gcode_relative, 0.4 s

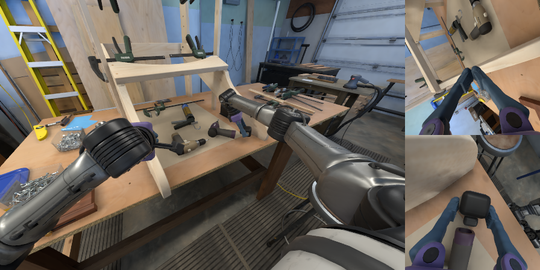R 550 -547 56, -39 -37 -84, -69 72 0, 52. L 484 -70 216, 80 -29 -53, -50 18 -85, 0. Camera 117 -43 461, 72 -40 -57, -48 -88 0

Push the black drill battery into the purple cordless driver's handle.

T1 G91 G1 X8.1 Y7.0 Z-24.4 A-0.8 B1.0 C0.3 S42.0
T2 G91 G1 X0.3 Y-0.2 Z-0.3
